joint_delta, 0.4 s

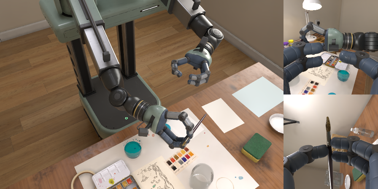R joints 7 74 152 112 -35 47, 817 -133 227, 90 43 -1, 11 -26 -96, 3, tips 0 -12 129, 12 8 131, -12 8 131. L joints 1 77 87 97 -65 -15, 654 -41 270, 45 -89 0, -89 -45 0, 23, tips 0 21 130, 12 -19 130, -12 -19 131. Torso joints 627. Camera 1035 -422 798, -56 33 -76, 51 86 0

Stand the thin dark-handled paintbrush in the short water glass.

R522479468512469898498t500503498i500498499m500498499 L498501501500502501501t500500500i500499500m500499500
